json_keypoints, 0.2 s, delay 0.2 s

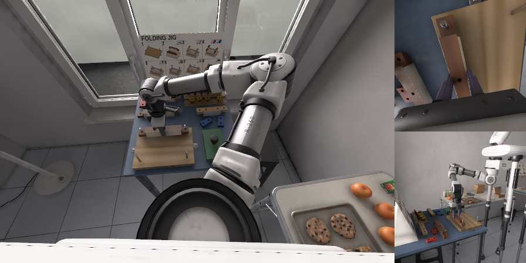R 644 164 56, 0 0 -100, -99 -11 0, 32. Base. Head 1 55. Camera 242 2 619, 58 1 -82, 2 -100 0
{"arm": {"points": [643.3, 164.3, 176.3, 669.4, 167.4, 56.3, 617.7, 161.6, 56.2]}, "base": [0.0, 0.0, 0.000], "head": [0.022, 0.958]}

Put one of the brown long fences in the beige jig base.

{"arm": {"points": [643.2, 164.2, 167.6, 662.7, 166.6, 47.7, 624.4, 162.3, 47.6]}, "base": [0.0, 0.1, 0.000]}
